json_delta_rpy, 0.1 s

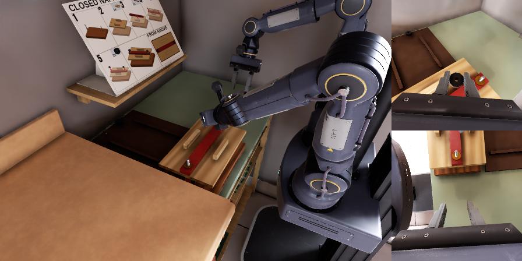R 411 -104 187, 1 34 -94, 100 -2 1, 44. L 453 105 156, 60 -50 -62, -64 -77 -1, 29. Base. Camera 161 797 680, 35 -71 -61, -89 -45 1

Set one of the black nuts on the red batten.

{"left": {"position": {"x": -7.0, "y": 0.6, "z": -4.2}, "rotation": {"roll": 0.0, "pitch": 0.0, "yaw": -0.7}, "grip": 0.18}}
